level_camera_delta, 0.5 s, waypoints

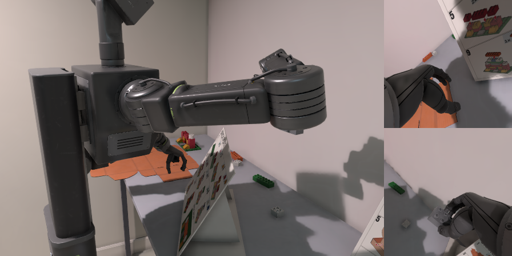R 294 228 836, 0 100 0, 86 0 51, 27, tips 13 18 104, 20 58 105, 5 58 105, -9 36 47, -18 35 42. L -69 500 1135, 0 100 1, -86 0 -52, 49, tips 13 -8 104, 20 -70 106, 5 -70 105, -8 -34 55, -18 -33 50. Base. Camera 570, 0 27 96, 100 0 0

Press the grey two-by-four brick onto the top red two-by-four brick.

R499500506499500500485t501515496i499493498m500493497r500500500l501499501 L500502505499500500501t500500500i499500500m500500500l500500500 B524590599
